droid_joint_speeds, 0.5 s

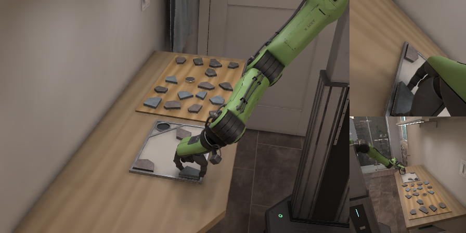R joints 18 39 63 -97 86, 390 -573 27, -19 7 -98, -30 -95 -1, 31, tips 15 15 124, 15 77 125, 6 45 63, -10 44 55. Torso joints 803. Base. Camera 1227 -505 732, -84 -12 -53, -14 99 1

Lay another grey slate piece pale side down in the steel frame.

[0.00, 0.00, 0.00, 0.00, 0.00, 0.64, -0.002, -0.042, 0.006, -0.002, 0.041, 0.008, 0.000, 0.000, 0.000, 0.000, 0.000, 0.000, 0.000, 0.000, 0.000, 0.000]
